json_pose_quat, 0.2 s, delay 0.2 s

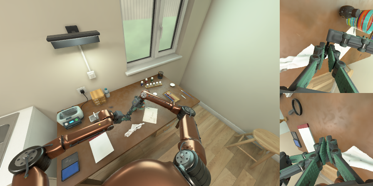R 611 -212 854, 0 72 -69, 1 -69 -72, 4. L 575 -195 854, 5 -64 -76, -1 -77 64, 10. Camera 135 -44 1626, 61 -38 -70, -53 -85 0
{"right": {"position": [0.611, -0.212, 0.854], "rotation": [0.393, -0.919, -0.005, -0.002], "gripper": 0.004}, "left": {"position": [0.575, -0.195, 0.854], "rotation": [0.342, 0.939, 0.003, 0.026], "gripper": 0.010}}

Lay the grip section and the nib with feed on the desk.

{"right": {"position": [0.622, -0.210, 0.855], "rotation": [0.392, -0.920, -0.005, -0.002], "gripper": 0.000}, "left": {"position": [0.575, -0.194, 0.854], "rotation": [0.342, 0.939, 0.003, 0.027], "gripper": 0.000}}
